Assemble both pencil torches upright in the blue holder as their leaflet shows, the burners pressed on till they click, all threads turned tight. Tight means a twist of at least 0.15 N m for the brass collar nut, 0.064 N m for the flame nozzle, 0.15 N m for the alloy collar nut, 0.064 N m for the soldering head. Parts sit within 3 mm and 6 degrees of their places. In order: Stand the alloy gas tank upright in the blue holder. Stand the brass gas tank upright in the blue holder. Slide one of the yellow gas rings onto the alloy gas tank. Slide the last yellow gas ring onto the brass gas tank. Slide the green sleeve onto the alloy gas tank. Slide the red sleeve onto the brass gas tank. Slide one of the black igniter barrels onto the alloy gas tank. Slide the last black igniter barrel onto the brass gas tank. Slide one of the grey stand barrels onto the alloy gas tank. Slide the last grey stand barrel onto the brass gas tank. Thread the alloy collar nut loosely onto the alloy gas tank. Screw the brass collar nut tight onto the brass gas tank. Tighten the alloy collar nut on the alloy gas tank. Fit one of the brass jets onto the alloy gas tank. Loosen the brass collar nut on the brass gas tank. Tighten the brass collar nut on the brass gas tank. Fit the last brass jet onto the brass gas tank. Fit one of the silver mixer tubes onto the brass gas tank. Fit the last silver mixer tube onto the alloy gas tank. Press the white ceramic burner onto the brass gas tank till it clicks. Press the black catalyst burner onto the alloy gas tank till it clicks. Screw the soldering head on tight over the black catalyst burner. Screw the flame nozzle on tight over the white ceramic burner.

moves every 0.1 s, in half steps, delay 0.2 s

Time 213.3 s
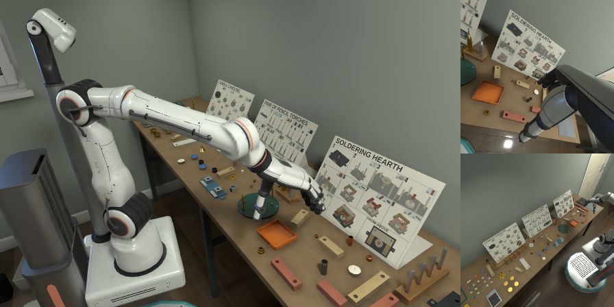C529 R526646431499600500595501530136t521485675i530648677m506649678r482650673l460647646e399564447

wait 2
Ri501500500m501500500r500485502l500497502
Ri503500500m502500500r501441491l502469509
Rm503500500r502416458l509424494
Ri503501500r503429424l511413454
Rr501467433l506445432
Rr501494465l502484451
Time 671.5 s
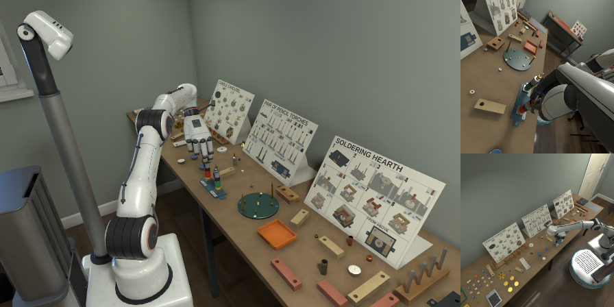C529 R458675563500600500539500408008t522552677i534581678m508581677r486561580l468560572e428599489

R501508496501412498500t499495500i500506500m500506500r500499502l500499502
R499506496501420498500t500493499i500508499m500510500r500500505l500500504
R497502497502438500500t500493499i500508500m501510500r500498505l501498505
R498498499502460500500t500496499i500503500m501504500r500497509l502497508
R500498498501480498500t500499500m500499500
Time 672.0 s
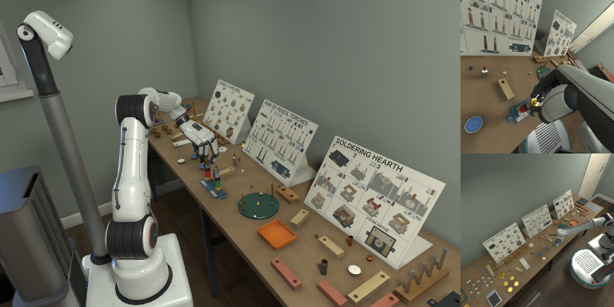C529 R459677562500600499595500468026t521543676i534590677m508590677r486560583l468559575e422579469

R500498498t500501500i500498500r500501505l500500504
Rr500500503l500500503
Rr500500503
Ri500499500r500499503l501499502
Rt500503501i500496501m500496501
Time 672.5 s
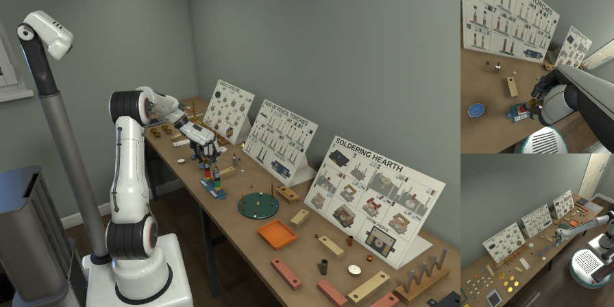C529 R458677563500600500598500481029t521541676i534591678m509591677r486558592l469556583e421577466

Ri500496500
Rt500504500i500495500m500496500
Rt500506500i500494500m500495500
Rt500506500i500495500m500495500
Rt501500500i500500499m500495500
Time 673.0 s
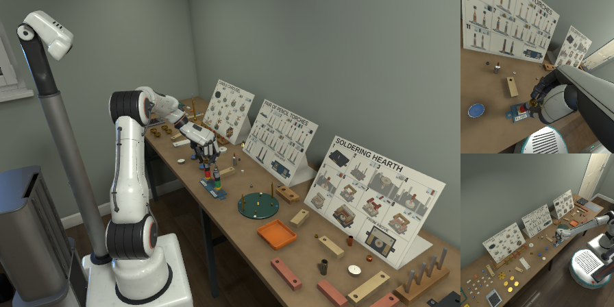C529 R458677562500600500598499481022t521544677i534587678m509588678r486558594l470556585e421577466

Rm500495500
Ri499500499m500495500
Rm500495500
Rt500505499m500499499
Rt500512497i500497499m500498498r500500497l500500497
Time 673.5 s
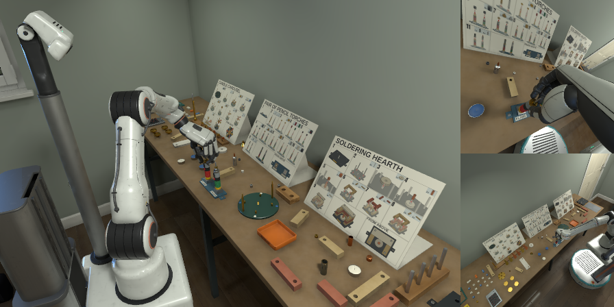C529 R458677562500600500598500481018t522544677i534586678m509580678r486558594l470556585e421577466

Rt501516496i499495499m500496497r500500496l501500496
R500498498500512502500t501516496i499494498m500493497r500500496l501501496
R500498498500530502500i499492498m500493497r500500496l501501496
R500498498500550500500t501514496i498490497r500500496l501501496
R500498498500564500500t502516495i498489497m499493497r500500496
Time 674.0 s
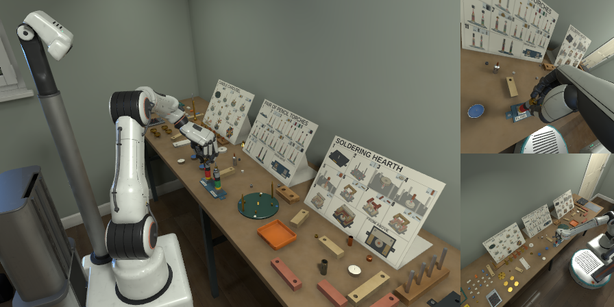C529 R458677562500600500597500477014t522548676i534587678m509579678r486557590l470556581e422578467

R500500500498570500500t503519494i498489496m499492496r500501496l500501497
R500500500499568502500t504520493i498488496r499501496l500501497
R500500498500554502500t505521493i497486495m500492496r499501496l500501497
R500500498500536502500m500493497r499501496l500501497
R500500498498518500500
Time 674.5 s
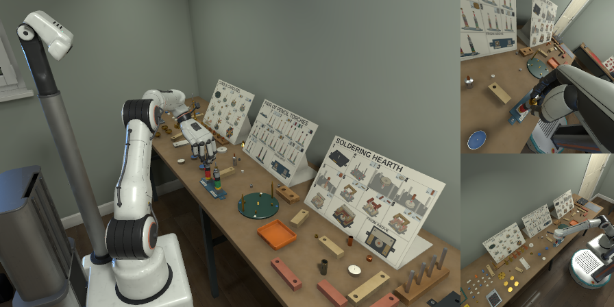C529 R458677563500600500565500424011t519549676i534586678m508576676r486558583l470558575e425592483

R501498498500506500500
Rt506521493r500502499l500501499
hold
hold
hold
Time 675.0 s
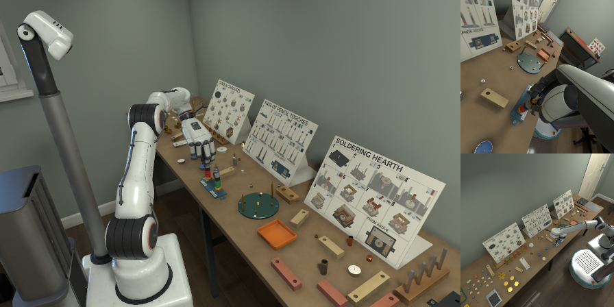C529 R458677563500600500556500417011t519549676i534586678m509577677r486559580l469559573e426594485

R501498498500486500500t504512497i498492498m500496499
R501498498500468500500t500501500i500499500m500499500
R501498496500450500500t500499500i500501500m500501500
R501498496500434500500t499499500i500501500m500503500
R499498496502430500500t499498499i500502499m500504500
R500498498502434500500t500498499i500502499m500504500
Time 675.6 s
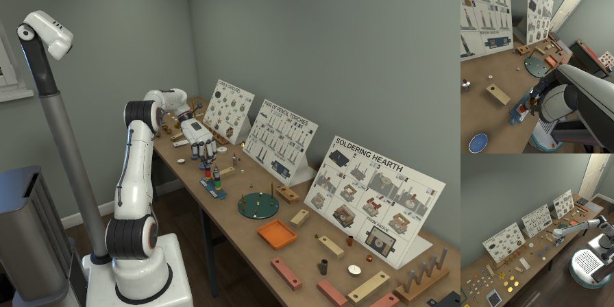C529 R458677562499600499578500437013t519547676i534588678m508576677r486560580l469560572e423586477

R500496498501448498500t501494500i500506500m500510501r500498503l500499502
R500496498501468498500i500504501m500511501r500499505l501497507
R500498498502484500500t502496501i499501501r500499505l501498505
R500498498t501500500i499498500r500498509l501498508
Rr500499507
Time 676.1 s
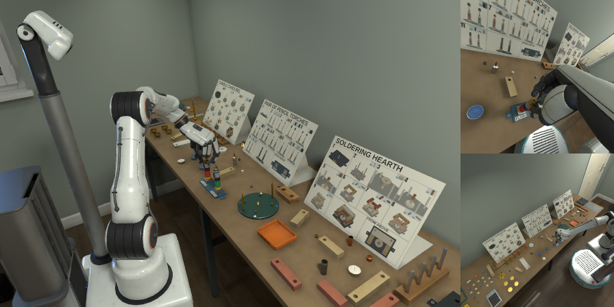C529 R459677562500600499598500479027t520542676i534593678m509587677r486559583l469558575e422578467

Rr500499507l501499505
Rt501503500i500497500m500498500l501499503
Rt500504500i500495500m500496500
Ri500495500m500496500r500500501
Rt500503500i500494500m500496500
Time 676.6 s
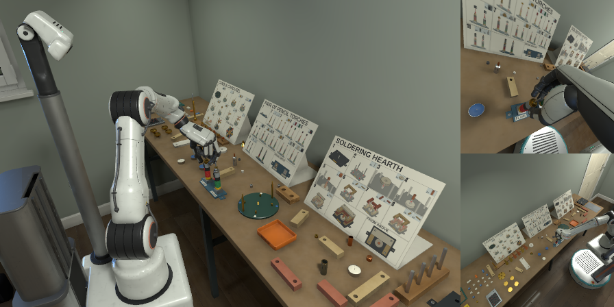C529 R458677562500600500598500481025t521543676i533590678m509590678r486557593l470555584e422577466

Rt500498500i500494500m500496500
Ri500500499m500496500
Ri500501499m500495500
Rm500495500
Rm500495500
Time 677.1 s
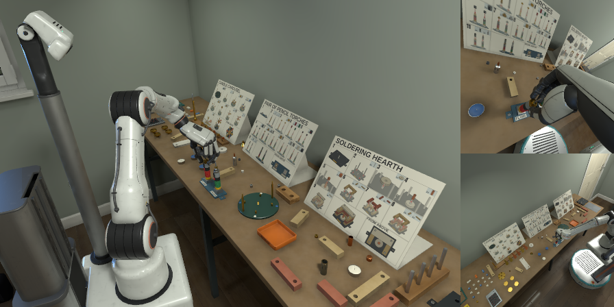C529 R458677562500600500598500481020t521543676i534585678m508583678r486557594l470555585e422577466

Rm500495500
Rm500495500
Rt500501500m501500500
Rt501508498i499497499m500498498r500500498l500501498
Rt501511498i499495499m500497498r500500496l501500496
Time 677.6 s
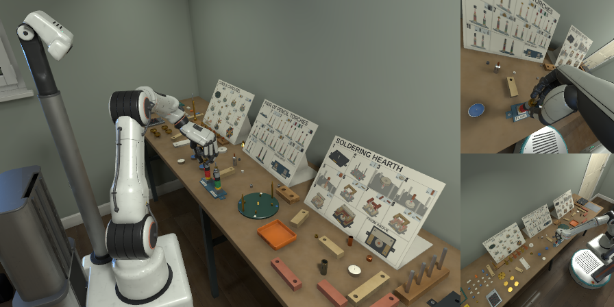C529 R458677562500600500598500481017t521543676i534586678m508576678r486557594l470555585e422577466

R500498498500502500500r500500496l501501496
R500498498500514500500i499494498r500500496l501501496
R500498498500532500500t501509498i499492498m500498499r500500496l501501496
R500498498500552500500t502511497i499491497m500497498r500500496
R500500498500566500500t503513496i499491497r500501496l500501497
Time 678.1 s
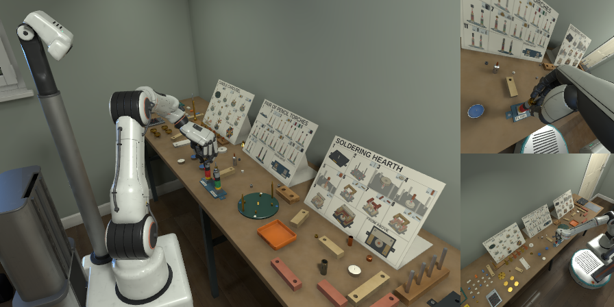C529 R458677562500600500596500473012t521547676i533586678m509574676r486557589l470557580e422579469

R500500500500570500500t504516495i498490497m499496498r500501496l500501497
R498500500499568502500t505516495i498489497m499496498r500501496l500501497
R500500498499552502500t506516495i497488496m500496498r499501496l500501497
R500500498500532502500t507516495i497485495m500496498
R501500498500518500500t507515496r499502498l500501498
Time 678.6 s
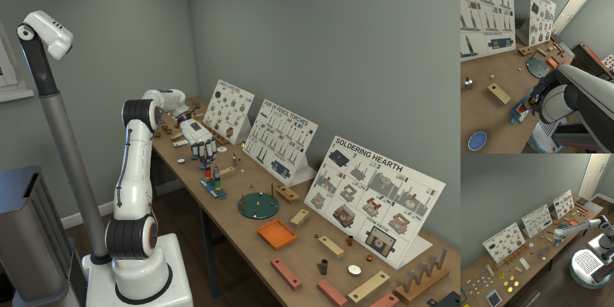C529 R458677563501600500568500427006t517551675i534586678m508570674r486558583l470558575e424590482

Rm500497499l500501499
Rt507515496r500502499
Rt505516495i498489497m500496499r500502499
R504498499500498502500
R504498499500484500500t504510497i499494498m500502500r500499502l501499502
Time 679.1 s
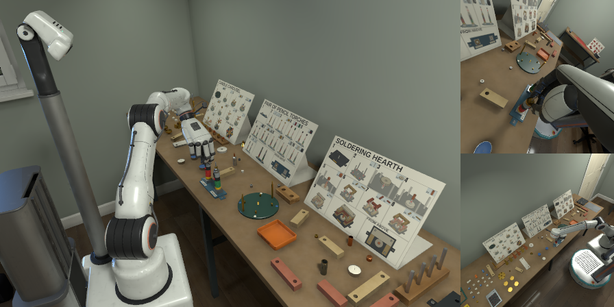C529 R457677562500600500556500417001t518553674i534583677m509568674r486560580l469560572e426594485

R504498499500468500500t504498500i500502499m501514502r500498505l501498505
R502500500500450500500t503489502i500507500m501522503r500497511l502496509
R504500499502434500500t503488502i500507500m500519503r500498507l501497509
R501498498502428500500t503489502i500506501
R501496496502434500500t502493501i500503500r500500503
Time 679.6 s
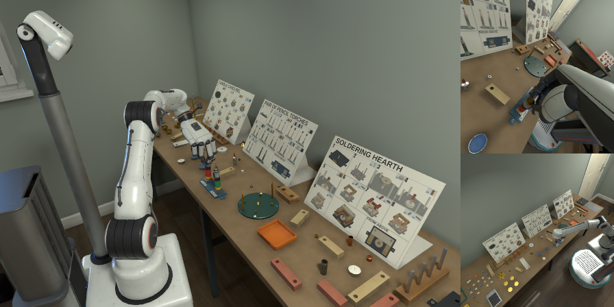C529 R458677562500600499578500437018t520547675i534588678m510585677r486558588l470556579e423586477

R500496498501448498500t500499500i500501500l500500502
R500496498501468498500i500499500r500500503
R500498498502484500500t499503500r500500503
hold
Rt500501500
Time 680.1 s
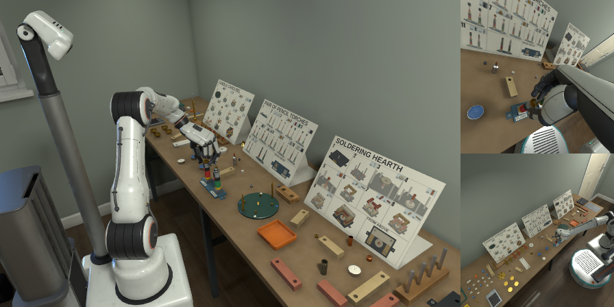C529 R458677562500600499598500479030t522540677i534592678m509591678r486557592l470555584e422578467

hold
Rt500503500i500497500m500498500
Rt500505500i500495500m500495500
Ri500495500
Rt500505500i500494500m500495500
Rt500499500i500499500m500495500
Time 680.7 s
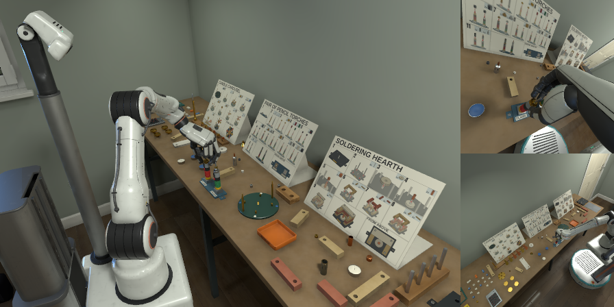C529 R458677562500600500598500481024t521544677i534588678m509589678r486557594l470555585e421577466

Rm500495500
Rm500495500
Rm500495500
Rm500495500
Rt501507499i500497499m500499499r500500499
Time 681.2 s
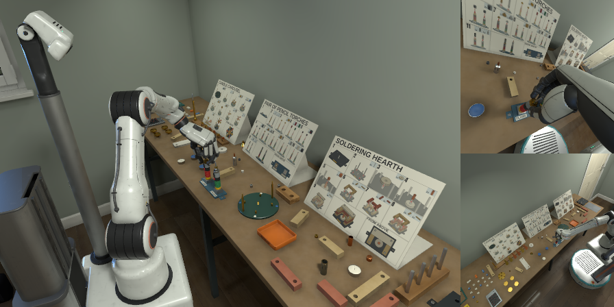C529 R458677562500600500598500481019t521544677i534586678m509581678r486557594l470555585e421577466

Rt501513497i499494498m500498498r500500496l501501497
Rt501516496i499493498m499496497l501501496
R500498498500502500500t501515496i498492498m499494497r500500496
R500498498500514500500t501515495i498491497m499494497r500500496l501501496
R500498498500532500500t501515496i498489497m500494498r500500496
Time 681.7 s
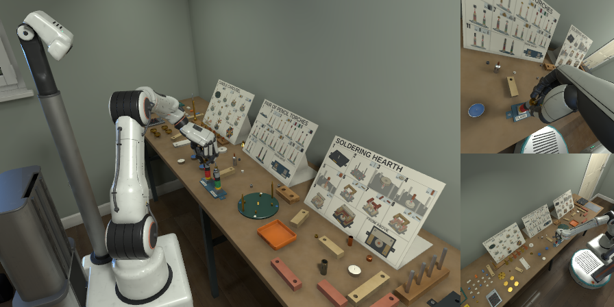C529 R458677562500600500598500480014t521547676i534586678m509579677r486557590l470556581e421577466

R500498498500552500500t502516495i498488496r500501496l501501497
R500500498500566500500t503518495i498487496m500494498r500501496l500501497
R500500500500572500500t505520494i498487496m500493497r499501496l500501497
R500500500499568502500t506521493r499501496l500501497
R500500498499552502500i497487495r499501496l500501497
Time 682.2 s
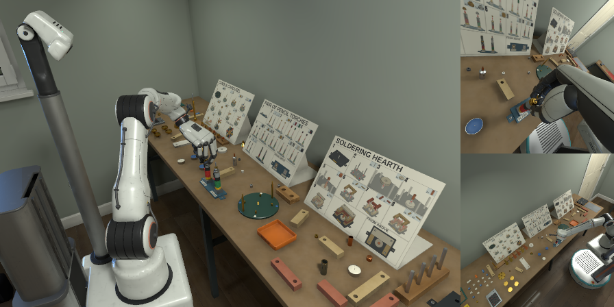C529 R458677562501600501581500441012t518548676i534585678m509577677r486558584l470558576e423587479

R500500498500534502500t508521493m499492496
R501498498500516502500t509521494i496485495r500502498l500501498
R501498498t509518495i497486496m499495498
R500498498500502500500t509520494i497485495r500502499
Rt509521493i497484494m500494497
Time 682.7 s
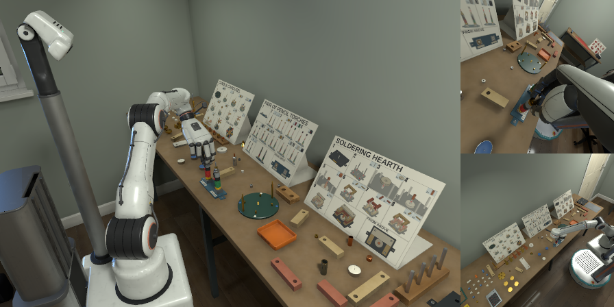C529 R458677563500600500556500417010t517550676i534585678m508575676r486560580l469560572e426594485

Rt509521493
R501500498500498502500t508517495i497487496m500495498
R501498498500486502500t503506499i499495499m500498500
R501498498500472500500t500499500i500501500m499501500
R501500498500452498500i500501500m500502500
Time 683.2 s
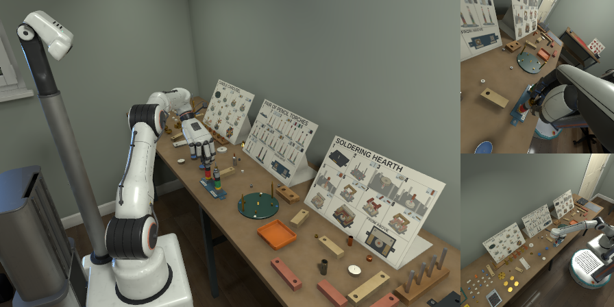C529 R458677563500600500557500418010t518549676i535585678m509575677r486561579l469560572e426593484

R501498498502434500500t500498500i500502500m500504500
R499496496502428500500t500498500i500502500
R499496496501432498500t500495499i500504499m500507500r500499501l500499501
R500496498501448498500t502493500i499505499m500512501r500498506l501498505
R500496498502466500500t503495500i499503499m500511501r500498505l500498504
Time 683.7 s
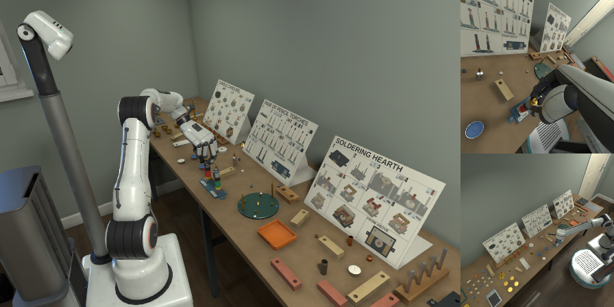C529 R458677562500600499591500459017t517546676i535589679m508578677r486561579l469560572e422581471

R500498498502484500500t503499501i499500500m500507501r500498509l501497508
Rl500499505
R500498498500500500500r500500505l500501504
Rt501501500r500500503l501500502
Rr500500503l501500502
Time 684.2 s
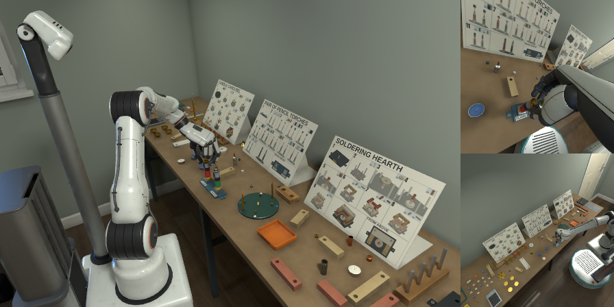C529 R458677562500600500598500480029t520541676i534591678m508590678r486558589l469556580e421577466

Rt501502500i500498500m500498500r500499503l501498503
Rt500505500i500495500m500496500
Rm500495500
Rt500504500i500495500m500495500
Rt500499500i500498500m500495500
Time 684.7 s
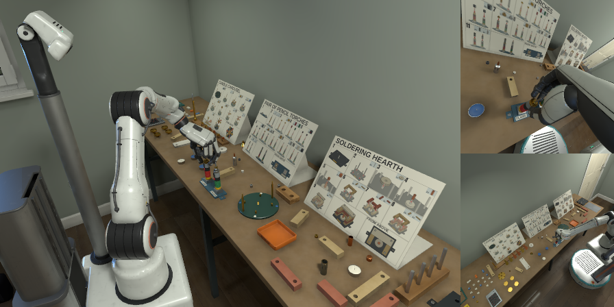C529 R458677562500600500598500480022t521544677i534588678m508588678r486557593l470555584e421577466

Rt500499500i500500499m501495500
Rm501495500
Ri500501500m500495500
Rt500504499m500499499
Rt501510497i499497499m499498498r500501497l501501498
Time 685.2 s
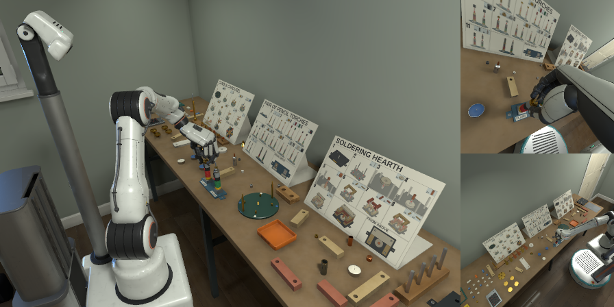C529 R458677562500600500598500480019t521544677i534587677m509581678r486557594l470555584e421577466

Rt501512497i499495499m500498498r500500496l501501496
R500498498500512500500t501511497m500496498r500500496
R500498498500528500500t501511497i499493498m500495498r500500496l501501496
R500498498500550500500t501513496i499491497m499494497r500500496l501501497
R500498498500566500500t502515496i498491497m499493497r500500496l501501497
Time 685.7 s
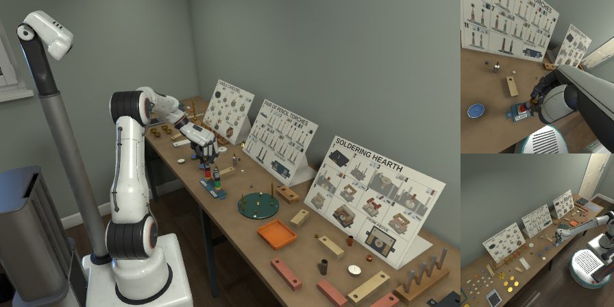C529 R458677562500600500597500477015t521548676i534587678m509580677r486557590l470556581e422578467

R500498500500572500500t503517495i498490497r500501496l500501497
R500498500500568502500t505519494i498489496m500495498r499501496l500500497
R500500498500552502500m500496498r499501496l500501497
R500500498500534502500i497486496m500497499r499501496l500501497
R501498498500518502500t508515496m500497500
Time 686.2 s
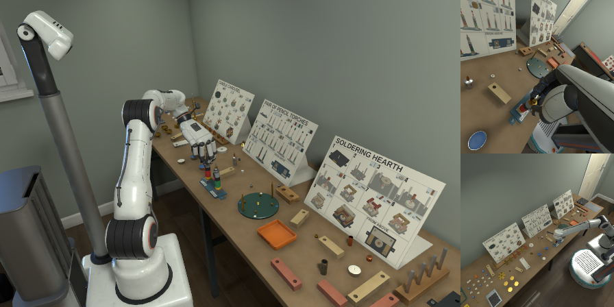C529 R458677563501600501565500424007t517552675i534587678m508573674r486558583l470558575e425592483

R503498497498506500500
Rt509515496i497484495m500498499r500502499l500501499
hold
Rt508513496i498488496
Rt503505499i499496499m500500501r500499500l500499500
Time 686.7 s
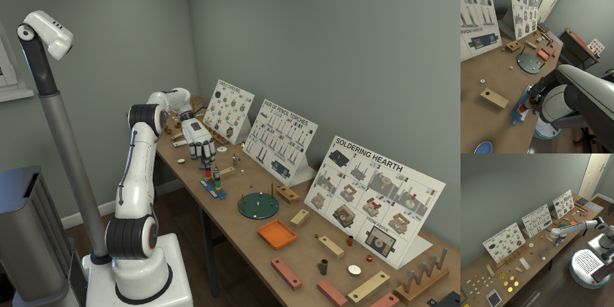C529 R458677562500600500556500417005t517552675i534587678m508570674r486560580l469560572e426594485

R501498498t500499500i500501500
Rt500499500i500501500m500502501
R500496498t501498500i500502500m500503500
R500480498t501498500i499502500m500504500
R500458498t502496500i499504500m500506501r500500502l501500502
R499438496t503495501i500503500m500512502r500497504l501498505
R499430496t503497501i500500499m500512502r500499508
R500440498t503498501i500497499m501509502r500499506l501498508
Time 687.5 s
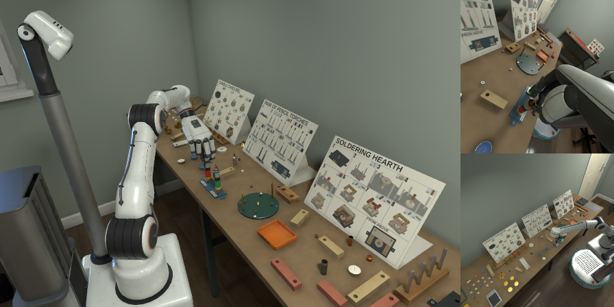C529 R458671562500600500556500417015t517547675i534591679m508576675r486558581l469559573e426593484

R500458498i500497500m501505502r500500504
R500480498r500500503l501499506
Rr500500503l500500503
R499500496t501500500r500500503
Rr500500503
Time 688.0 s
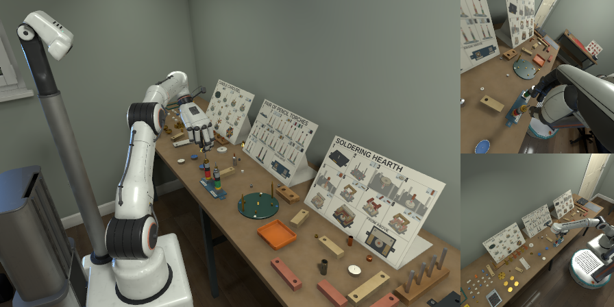C529 R458659563500600500556500417023t521544676i534589678m509588678r486557589l470556583e426593484

Rr500500503l501500501
hold
Rt500499500i500502500m500500499
Rt500488503i499516503m499493495
Rt500468504i498537504m498474468
Rt500452501i494548500m499474446
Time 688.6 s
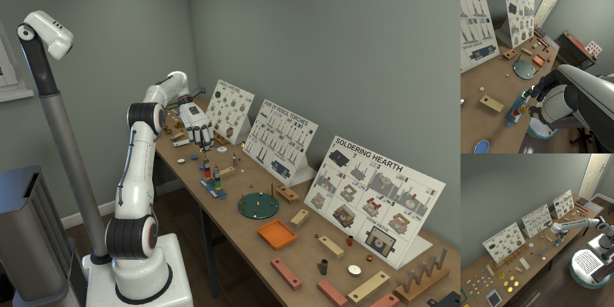C529 R458659562500600500556500417024t521544676i534590678m509588677r486557594l470556585e426593484

Rt500454496i491539495m501486442
Rt500470495i492524494m502497465
Ri493510496m501499486
Rm500500493
Ri498503499
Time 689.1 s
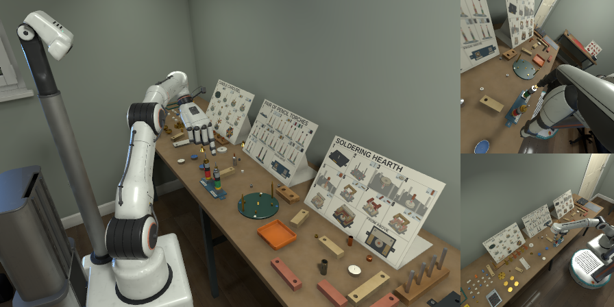C529 R458659562500600500556500417095t521487676i524644678m509561612r486557594l470556585e426593484

R500492498t500505501i499495501m500501496
R501478498t500511501i500489500
R503470495t500515501i500488501
R506472490500498502500t500513500i500489500
R513480485500494502500t500512500i500488500
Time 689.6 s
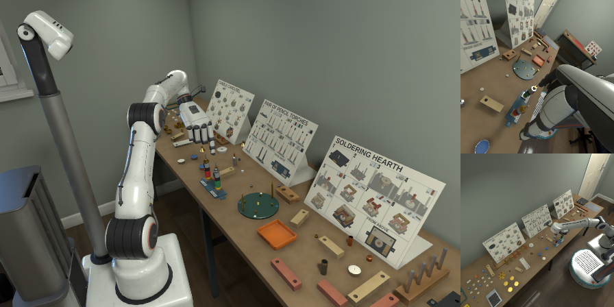C529 R458656563500600500556500417085t521493677i521636678m509562605r486557594l470556585e426592484

R520488479498492500500t500512500i500488500
R524496473499490502500t500513500i500489500
R533504467499486502500t500511500i500488498
R545510456497482503500t500509499i500488493
R551512448497480503500t500509494i500488485
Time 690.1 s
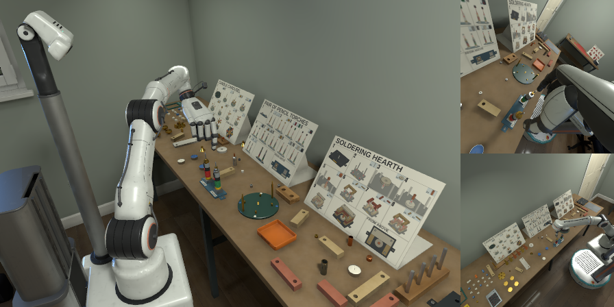C529 R463653558498600499562500421056t521513677i521619678m509562605r486557594l470556585e427586477

R558512443497478503500t500510486i502489481
R560512442495476503500t501509485i502490486
R562514442495476503500t500503491i502490493
R560514442494476501500t501505491i501491499
R560514442494476501500t502510493i501495500
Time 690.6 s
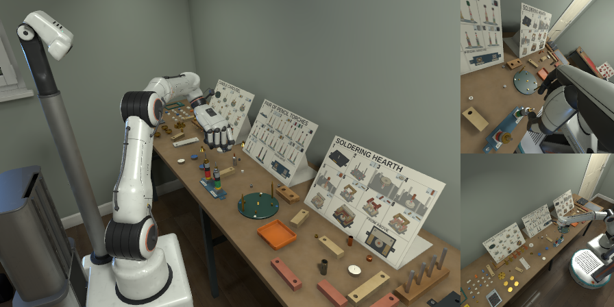C529 R476657545495600495575501434032t522528664i523600658m509562605r486557594l470556585e430577465

R560514442494476501500t502511494i501495500
R562514442494476501500t501509498
R560512442496476499500t501505500i500497500
R558514443496476499500t501502500
R560514442494476499500t501501500
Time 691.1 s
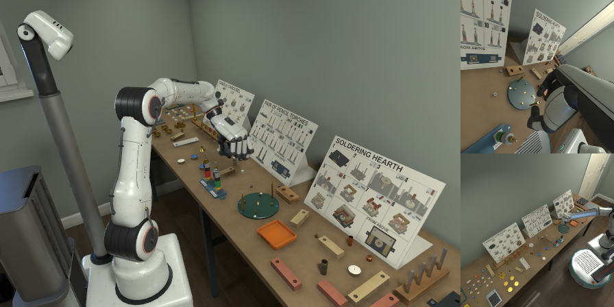C529 R495662528493599488590501456014t524540655i525590657m509561605r486557594l470556585e432570450

R560514442494476499500t500502500
R558512443494476499500t500501499i501497499m500500499r500500499l500500499
R558512443493476498500t500501500i500499500m500501500r500501500
R560514442493476498500t500501500
R560514442495478497500m500500501r500500501
